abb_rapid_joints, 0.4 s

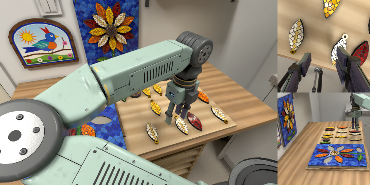R joints -65 110 66 133 60 93 -91, 528 -47 90, 0 0 -100, 29 -96 0, 49. Torso joints 578. Base. Camera 243 180 485, 72 -24 -65, -31 -95 1
MoveAbsJ [-64.5,109.8,66.0,133.4,59.6,92.8,-91.0], vmax, fine, tool0;
g_MoveTo 48.8;
Set_torso [577.8];
Set_base [0.0,0.0,0.0];

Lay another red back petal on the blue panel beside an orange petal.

MoveAbsJ [-46.0,108.0,70.6,129.8,63.8,92.5,-89.5], vmax, fine, tool0;
Set_torso [578.7];
Set_base [-0.1,0.0,0.0];
